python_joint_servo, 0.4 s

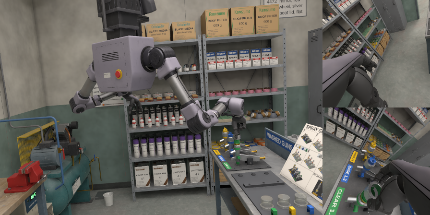R joints 3 26 101 37 -67 -16, 494 -371 187, 0 0 -100, 94 35 0, 37, tips 15 20 124, 23 72 125, 5 72 125, -12 43 56, -28 40 51. L joints -15 48 137 28 -76 34, 401 362 323, 0 0 -100, -100 0 0, 96, tips 15 12 123, 26 -105 124, 5 -106 125, -16 -106 122, -40 -102 103. Torso joints 694. Base. Camera -932 -1012 583, 76 64 -13, 64 -77 -8
right.servo_j([0.052, 0.455, 1.768, 0.641, -1.175, -0.286])
right.gripper.move(0.037)
right.move_thumb(0.015, 0.020, 0.124)
right.move_index(0.023, 0.072, 0.125)
right.move_middle(0.005, 0.072, 0.125)
right.move_ring(-0.012, 0.043, 0.056)
right.move_little(-0.028, 0.040, 0.051)
left.servo_j([-0.269, 0.832, 2.394, 0.483, -1.331, 0.592])
left.gripper.move(0.096)
left.move_thumb(0.015, 0.012, 0.123)
left.move_index(0.026, -0.105, 0.124)
left.move_middle(0.005, -0.106, 0.125)
left.move_ring(-0.016, -0.106, 0.122)
left.move_little(-0.040, -0.102, 0.103)
torso.move(0.694)
base.move(0.000, 0.000, 0.000)

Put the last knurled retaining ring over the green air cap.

right.servo_j([0.051, 0.442, 1.740, 0.635, -1.153, -0.306])
right.gripper.move(0.023)
right.move_thumb(0.018, 0.048, 0.116)
right.move_index(0.022, 0.057, 0.121)
right.move_middle(0.005, 0.058, 0.120)
